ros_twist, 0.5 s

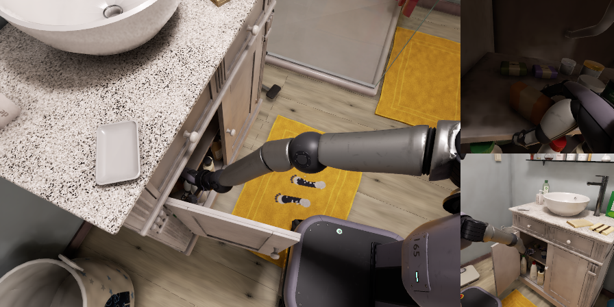R 659 -119 13, 45 43 -79, 76 -65 8, 58, tips 12 0 105, 20 63 105, 5 78 105, -8 34 55. Camera 400 91 881, 12 -39 -91, -97 -25 -2

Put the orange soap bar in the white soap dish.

twist: {linear: {x: 0.000, y: 0.000, z: 0.000}, angular: {x: 0.00, y: 0.00, z: 0.00}}
gripper: {position: 0.054}
thumb: {thumb_x: 0.000, thumb_y: 0.000, thumb_z: 0.000}
index: {index_x: 0.000, index_y: -0.015, index_z: 0.000}
middle: {middle_x: 0.000, middle_y: 0.000, middle_z: 0.000}
ring: {ring_x: 0.000, ring_y: 0.000, ring_z: 0.000}
